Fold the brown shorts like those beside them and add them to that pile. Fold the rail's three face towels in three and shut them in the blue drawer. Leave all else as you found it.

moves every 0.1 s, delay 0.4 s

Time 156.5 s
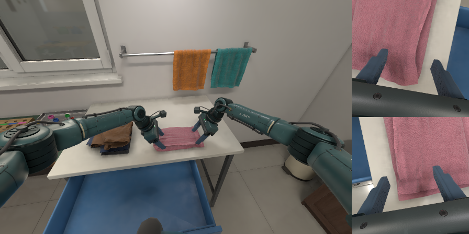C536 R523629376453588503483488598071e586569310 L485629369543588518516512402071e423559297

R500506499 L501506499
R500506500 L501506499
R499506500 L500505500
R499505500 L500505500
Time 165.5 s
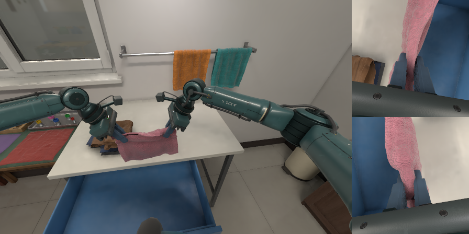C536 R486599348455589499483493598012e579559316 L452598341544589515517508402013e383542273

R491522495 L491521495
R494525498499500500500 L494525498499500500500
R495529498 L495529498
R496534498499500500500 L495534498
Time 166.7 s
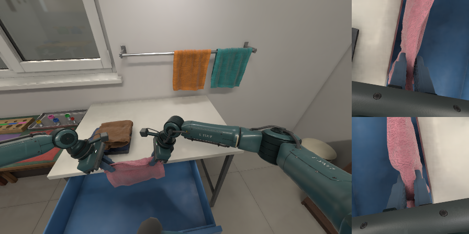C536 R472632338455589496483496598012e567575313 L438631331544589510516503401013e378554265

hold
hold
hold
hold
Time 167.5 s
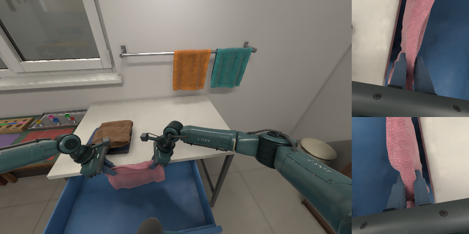C536 R473635338456589495483497598012e567576313 L438634331544589511516504401013e379555265

hold
hold
R500504497500501500500 L501504497
R501509494 L502508493
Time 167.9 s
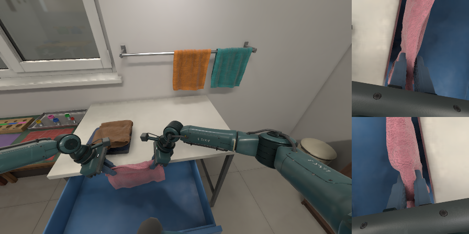C536 R473635338455589495483497598012e567575313 L438634331544589511516504401013e379555265

R502514490500501501500 L502513489
R502515487 L502515487
R502517486 L503517485
R502517486 L503517485
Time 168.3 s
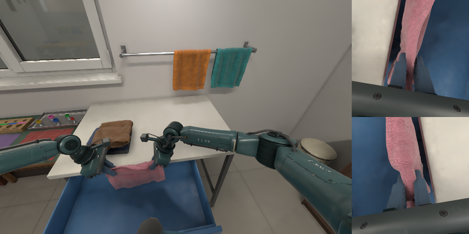C536 R473637337455589496483497599012e567576313 L438636330544589510516503401013e378556265

R502517485 L503517485
R502517484 L502517484
R503516484 L502516484
R503516484 L502516484
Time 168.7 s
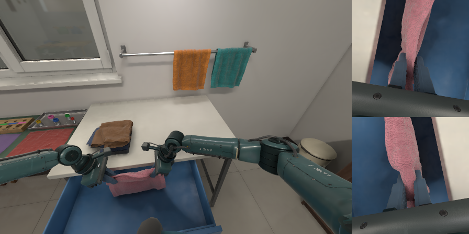C536 R473643332455589496484497599012e569579311 L439642325544589511516504401013e378558263

R503517485 L502517485e500503498
R502517486 L502517485
R502518485 L503516485
R502517485 L503516485
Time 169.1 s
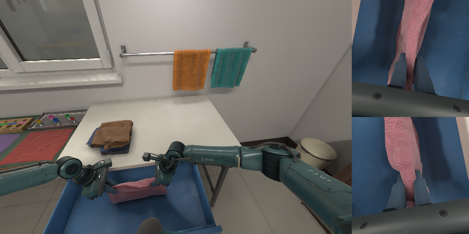C536 R474650325454589495484497599012e570583309 L440649318544589511516504401013e377561260

R502515487 L502515487
R502513489 L501514489
R502510492 L501510492
R501507494 L501507494
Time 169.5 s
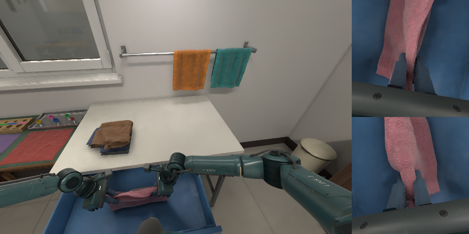C536 R475657319454589495484497599012e571587306 L441656312544589511516504401013e377563259

R501504497
hold
R500500500
hold
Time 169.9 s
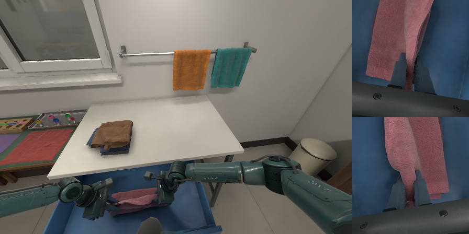C536 R476662314454589495484497599012e572590303 L442661308544589511516504401013e377565258

hold
L500500500
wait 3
R500500499 L500501500
R500502499 L500502500
R500504499 L500503499
R500505499 L500505499
R500505499501500499500 L500506498
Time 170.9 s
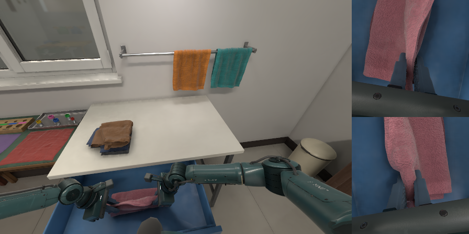C536 R476663314454589495484497599012e572590303 L442662307544589511516504401013e377566258

R501505499 L500506498500499500500
R501505498 L500505498
R501506498 L500506499
R500506498 L500506499
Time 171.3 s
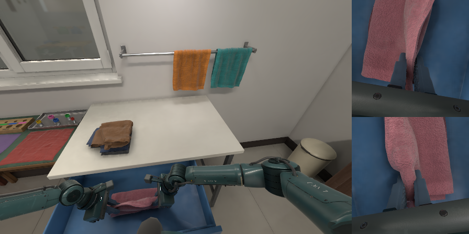C536 R476664313454589495484497599012e572591303 L442664307544589510516504401013e378566258

R500505499 L500505499
R500504499 L500504499
R500503499 L500503499
hold
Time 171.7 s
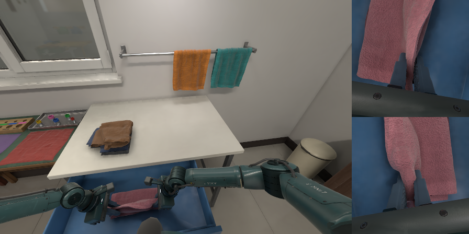C536 R476667313455589496484496599012e571592302 L442666306544589511517504402013e378568258

hold
hold
R501500499499500500500 L500500499499500500500
R501499498497500499500 L500498497497500500500
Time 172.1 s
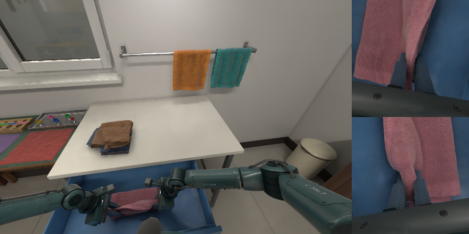C536 R476668312455589496484496599012e571592301 L442667306544589511517504402013e378569258

R501497496496500499500 L500497496496500500500
R501497495495500499500 L500497495495500499500
R502497495495500500500 L500496494495500499500
R502497494494500500500 L500497493495501499500
R502497493494500499500 L501497493494501499500
R501497493494500499500 L501498493494500499500
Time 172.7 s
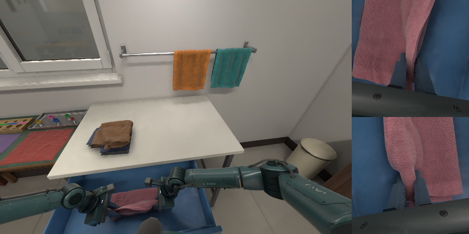C536 R477668311456589493483499599012e571592302 L442667305544589508517500401013e378568258

R501498494494500499500 L501499493495500500500
R501500493495500499500 L501499493495500500500
R501500493495500499500 L501500493495500499500
R501500493495500499500 L501500494495500499500
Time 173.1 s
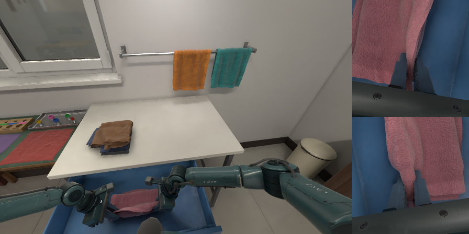C536 R478666309456589486484507598012e571592302 L442666302546589501516493402012e378568258

R501500493495500499500 L501500493495500499500
R501501493496500499500 L501500493496500499500e501499503
R501501493496500500500e499499501 L501501493496500499500
R501501493496500500500 L501501494496500500500
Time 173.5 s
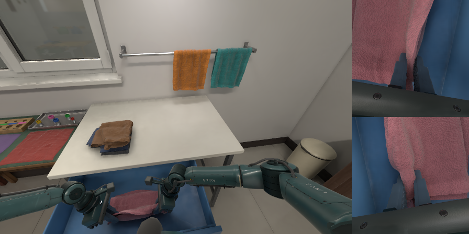C536 R478666306458588480484515598012e571592302 L443665299547588494516485402012e378568258

R501501494495500499500 L501501494495500500500
R501502493495500499500 L501502493496500499500
R501501495 L500502494497500499500
R501501496498500500500 L500501496498500500500
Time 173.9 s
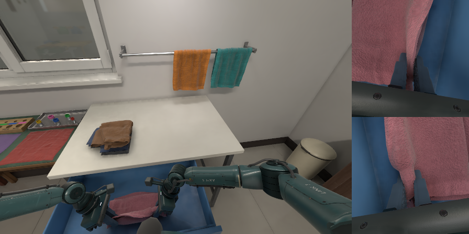C536 R478666303459587474484521596012e570592302 L443665296548587489516479404012e379568259

L500501498498500500500
hold
L500500500
hold
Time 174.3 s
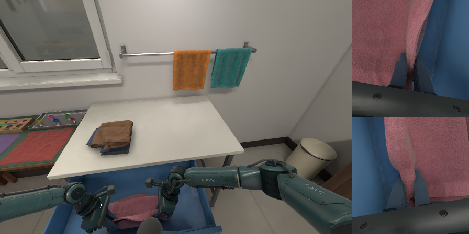C536 R479667300459586469484526595012e570592302 L444666294549586484516473405012e379569259

R500500500499500500509 L500499500500500500509
R500499499 L500499499
R500498498499500499517 L500498498499500500517
R501497497498500499500 L501497498498500500500
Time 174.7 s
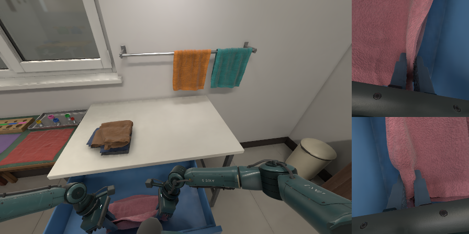C536 R479667300459586468484528595012e570593301 L444666293549586483516472405012e380569259

R500497497497500500522 L501497497497500499522
R500497498496500500500 L501497497497500499500
R500497498497500500513 L500497497497500500513
R500497498498500500500 L500497498498500500500
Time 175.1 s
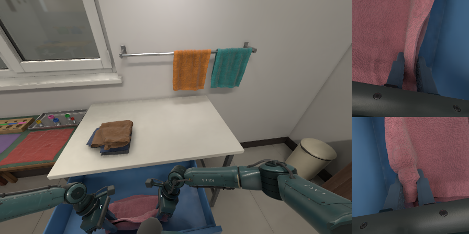C536 R479667300460586467485529595023e570593301 L444666293549585482516471406023e379569259

R501498498
R501499499499500499500
R500500500
hold
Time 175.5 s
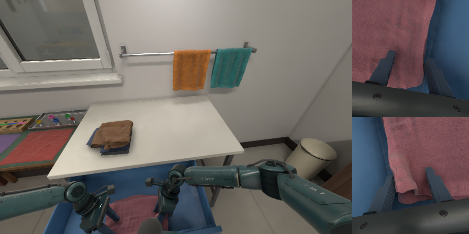C536 R479665298460584463485533593052e570593302 L444664292549584478516467407052e379569260

hold
R501492501501500501500 L499492501
R502483503501500501504 L497483502501500500504
R504474506502500501500 L495473504
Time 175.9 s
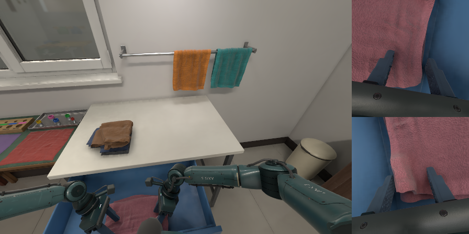C536 R479665298461584462485534593052e570592302 L444664291550584478515467407052e379569260

R505468506503500501500 L494469505502500500500
R507467508504500501500 L493467507504500500500
R508468508505500501500 L492468507505500501500e489480488
R510468509506499501500 L491468507505500501500e490480488
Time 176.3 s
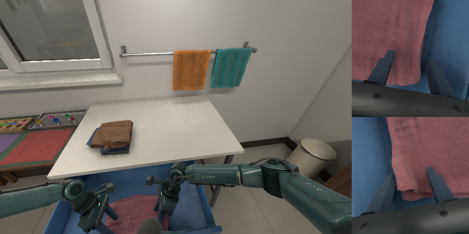C536 R480662299460584463485533593056e571591302 L443661292549584478516467407054e378567259

R511469510506499501500 L491469507506500501500e491484486
R513470511506500501500 L491470507506500501500e491485484
R515471510506500500500 L491471507506500501500e493486486
R516471511506500500500 L492471508506500501500
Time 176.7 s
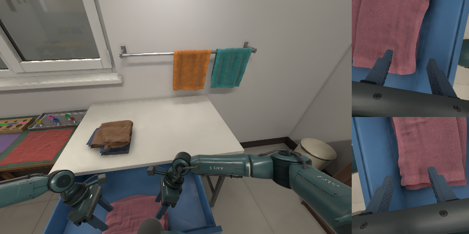C536 R483647302458586469484527595056e579583306 L440646295549586484516473405056e373557253

R518471512506500501500 L491471508506500501500
R520471512505500501500 L490472508506500501500
R521472512505500501500 L490472508506500500500
R523473513506500501500 L490473508506500500500
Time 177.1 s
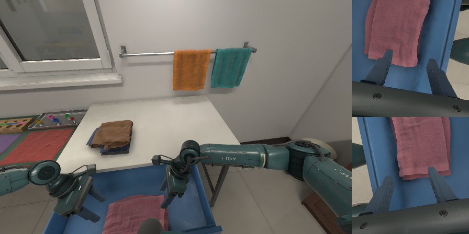C536 R489634307458588477484518597056e587575307 L436633298547588492516482403056e369551246

R524474514506500501500 L489474508505500501500
R523477513505500501500 L490477508505500501500
R520481511504500500500 L492481507505500501500
R516486509504499500500 L494486505
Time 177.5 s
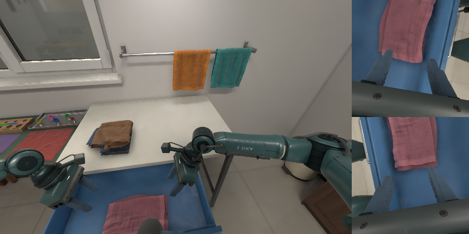C536 R496623312456588483484511598056e594570306 L432622301546589499517490402056e368548241

R512490506 L495490504502500500500
R506495503501500500500 L497495502
hold
hold
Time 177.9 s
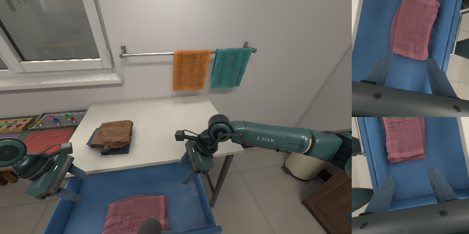C536 R506612318455589491484502599056e604563301 L428612304545589506517498401056e367546236

hold
hold
hold
hold
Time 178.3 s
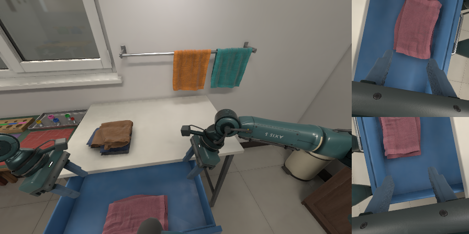C536 R508610319455589492483500599056e605562301 L427610305545589507517499401056e367545236

B500497500
B500494500
B501491500
B501488500
B501485500
B501482500
R501500500 B502479500
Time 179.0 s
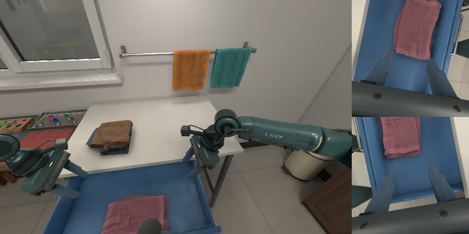C536 R509611319455589492483500599056e605562301 L427610305545589507517499401056e367545236

B502476500
B502474500
B502472500
B502469499
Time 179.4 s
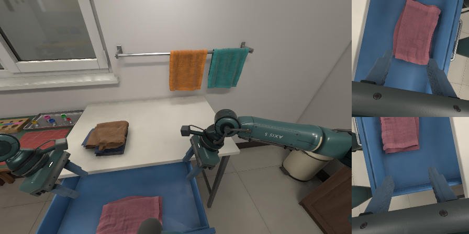C536 R508611319455589492483500599056e605562301 L427610305545589507517499401056e367545236

B502467499
B503465500
B503464500
B503463500
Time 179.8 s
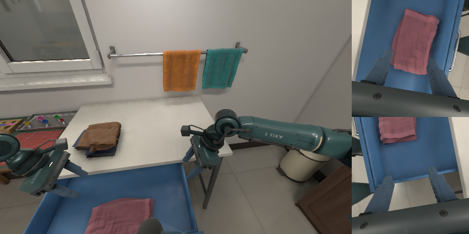C536 R509611319455589492483500599056e607562301 L427610305545589507517499401056e369545236

B503462500
B503460500
B503459500
B503460499
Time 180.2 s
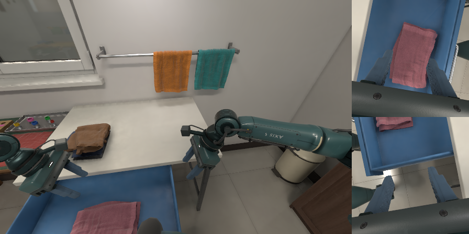C536 R509611319455589492483500599056e605562301 L427610305545589507517499401056e367545236

B503460499
B503459500
B503459500
B503460500
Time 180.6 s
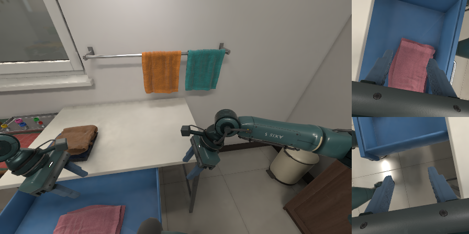C536 R509611319455589492483500599056e605562301 L427610305545589507517499401056e367545236

B503461500
B503462500
B502463499
B502464499
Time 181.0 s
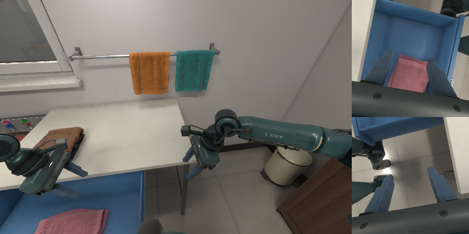C536 R508611319455589492483500599056e605562301 L427610305545589507517499401056e366545236

B502466500
B503468500
B503470500
B502473500
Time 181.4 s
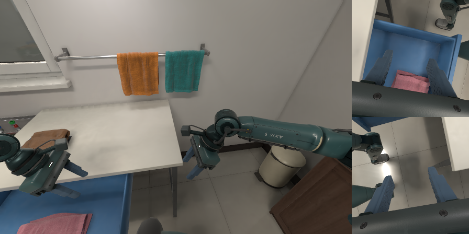C536 R508611319455589492483500599056e607562301 L427610305545589507517499401056e368545236

B502474500
B501477500
B501480500
B501483500
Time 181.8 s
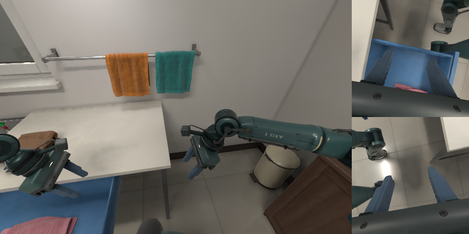C536 R508611319455589492483500599056e606562301 L427610305545589507517499401056e368545236

B502485500
B501488500
B501492500
B500495500
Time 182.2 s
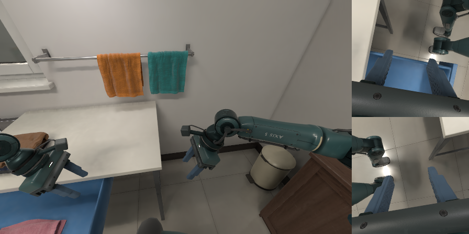C536 R508611319455589492483500599056e605562300 L427610305545589507517499401056e366545235

B501498500
B509500500
B524500499
B540500499
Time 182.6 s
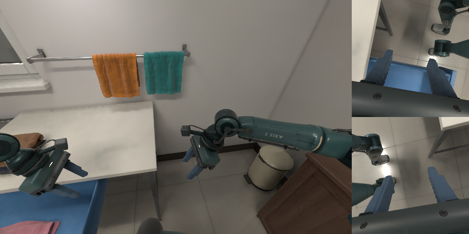C536 R508611319455589492483500599056e605562301 L427610305545589507517499401056e366545236

B550500500
B551500500
B543500500
B529500500
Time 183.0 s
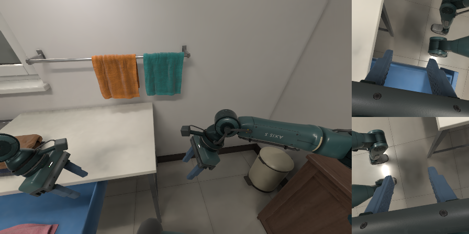C536 R509610319455589493483500599056e605562304 L427610305545589507517500401056e366546239

B511500500
B501500500
B499500500
B501500500
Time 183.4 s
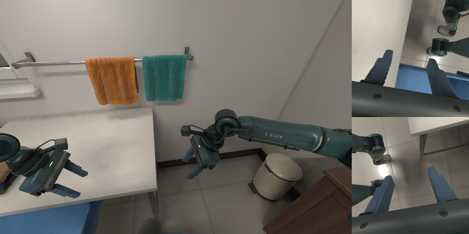C536 R509611319455589492483500599056e605562300 L427610305545589507517499401056e367545235

B503500500
B505500500
B506500500
B507500500
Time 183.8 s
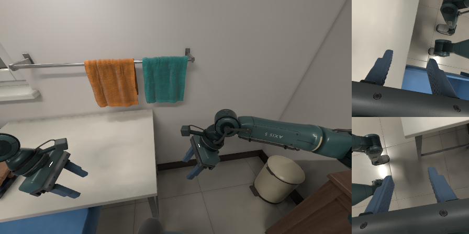C536 R508610319455589492483500599056e605562301 L427610305545589507517499401056e367545236

B507500500
B508500500
B508500500
B509500500
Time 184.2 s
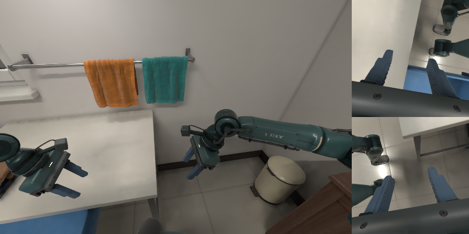C536 R509611319455589492483500599056e605562301 L427610305545589507517499401056e367545236

B509500499
B510500499
B510500500
B511500500
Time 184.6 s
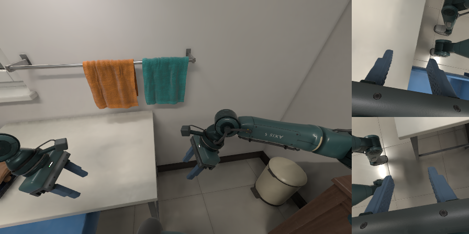C536 R509611319455589492483500599056e605562301 L427610305545589507517499401056e367545236

B511500500
B511500500
B511500500
B511500500
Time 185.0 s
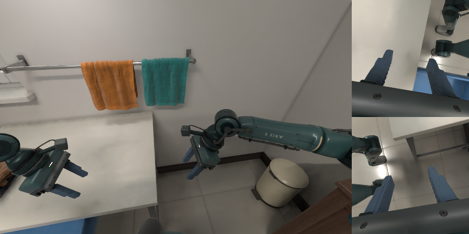C536 R509611319455589492483500599056e605562301 L427610305545589507517499401056e367545236

B511500500
B511500500
B511500500
B510500500
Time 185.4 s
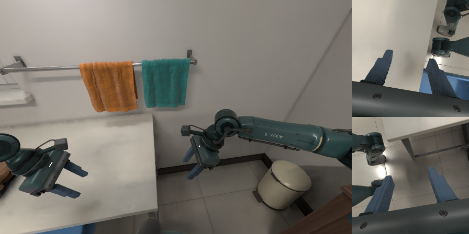C536 R509611319455589492483500599056e605562301 L427610305545589507517499401056e367545236

B509500500
B509500500
B509500500
B508500500
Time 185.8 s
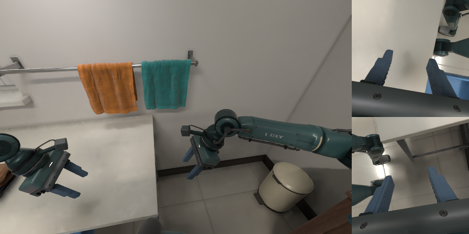C536 R509611319455589492483500599056e605562301 L427610305545589507517499401056e367545236

B507500500
B507500500
B506500500
B505500500
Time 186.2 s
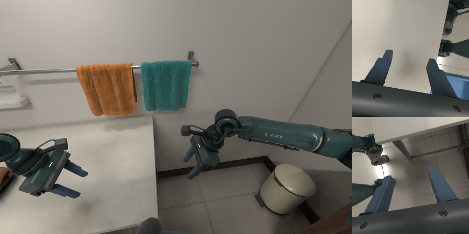C536 R509611319455589492483500599056e605562301 L427610305545589507517499401056e367545236

B504500500
B503500500
hold
B501500500
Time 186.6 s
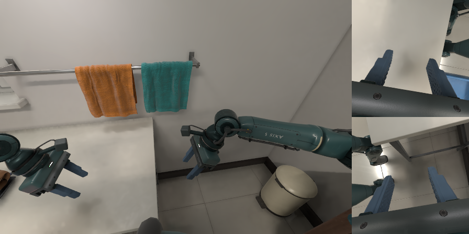C536 R509611319455589492483500599056e605562301 L427610305545589507517499401056e367545236

hold
hold
hold
hold
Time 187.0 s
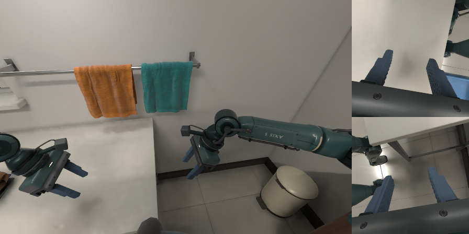C536 R509611319455589492483500599056e605562301 L427610305545589507517499401056e367545236

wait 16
R500499500e500502500 L500499500e500503499
Re500504501 Le500506499
Re500507502 Le500509498
Re500509502 Le500511498
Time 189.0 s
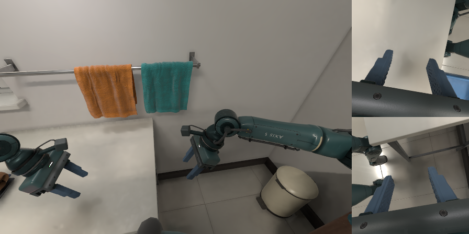C536 R509611319455589492483500599056e605562301 L427610305545589507517499401056e367545236

Re500510502 Le500513498
Re500511502 Le500515498
Re500511502 Le500516498
R500499499e500511502 Le500515498
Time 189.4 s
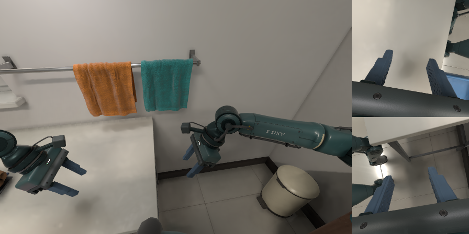C536 R509607319455589492483500599056e605560301 L427606305545589507517499401056e367544235

Re499511503 Le500515499
Re499513503 L500500500e500517499
Re499512503 Le500516500
R499500500e499510502 L500500500e500513500
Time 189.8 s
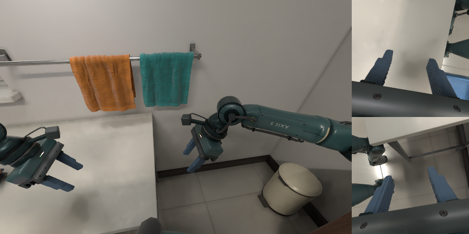C536 R509600319455589492484500599056e605557302 L427599305545589507517499401056e366543234

R500501500e499507502 Le500510500
Re499506501 L500501500
hold
hold
